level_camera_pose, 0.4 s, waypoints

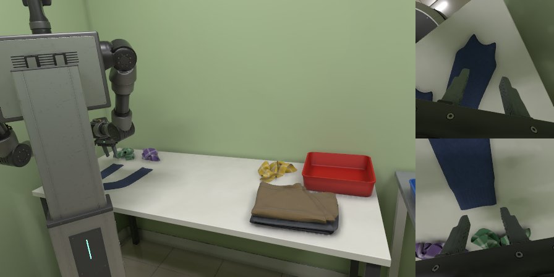R -618 560 1608, 6 97 22, -95 -1 31, 50. L -839 561 1410, -5 100 2, -34 -4 94, 50. Base. Camera 636, -2 30 95, 100 8 0
R345640652506597522405499531050 L290640602495600502466496594050 B500500500

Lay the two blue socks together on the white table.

R343642653508598519407500538050 L287642600500600500447500585050
